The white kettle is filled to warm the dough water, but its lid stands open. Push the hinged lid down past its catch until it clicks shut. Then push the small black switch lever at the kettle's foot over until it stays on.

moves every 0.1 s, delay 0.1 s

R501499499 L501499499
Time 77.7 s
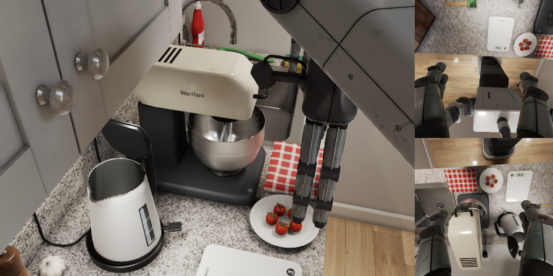C538 R546588432500600500473500404126t500425646i512574647m488574647e627573455 L532582342500600500526500596126t500575645i512426647m488426647e575568270

R495500496500499502500e492503500
R485503490501498506500e487506500
R474506484501497510500e484506498
R464509479501495512500e484504494
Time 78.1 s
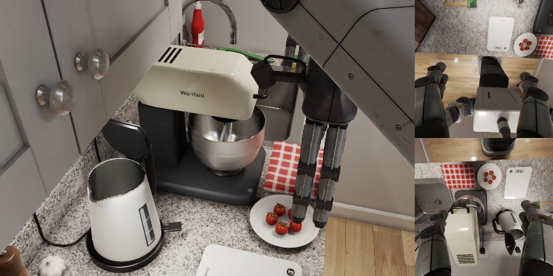C538 R541589429494600501475499403126t500425646i512574647m488574647e625574455 L532582342500600500526500596126t500575645i512426647m488426647e575568270

R460511478501494514500e481506496
R460513478502495515500e480510499
R460515479502495515500e481510498
R460514480501494515500e484506496
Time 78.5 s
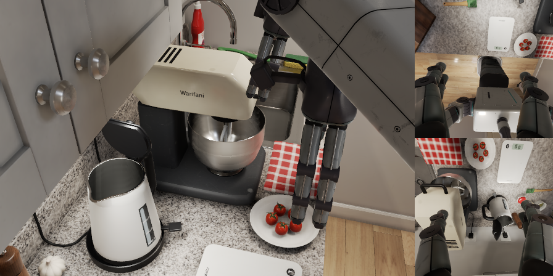C538 R523595420475597502483497401126t500425646i512574647m488574647e617577454 L532582341500600500526500596126t500575645i512426647m488426647e575568270

R460515482501494515500
R459517482501495515500
R460519483501495515500
R460519485501495515500
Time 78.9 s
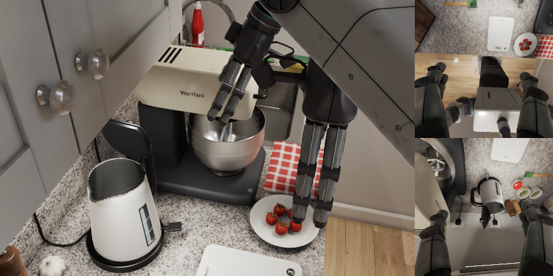C538 R505602413455589500492496400126t500425646i512574647m488574647e612580453 L532582341500600500527500596126t500575645i512426647m488426647e575568270

R460521486501494515500
R460523486501494515500
R460523487501495515500
R460523488501495515500
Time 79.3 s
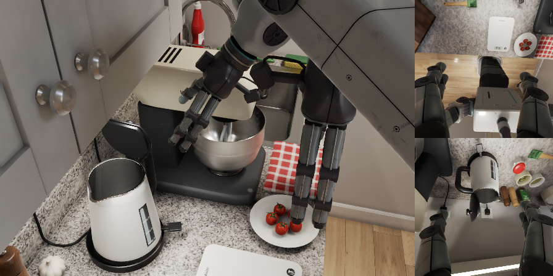C538 R486611407437578497501497400126t500425646i512574647m488574647e605585452 L532582341500600500526500596126t500575645i512426647m488426647e575568270

R466521490501495513500
R475516493501496510500
R486510496501498506500
R495503499
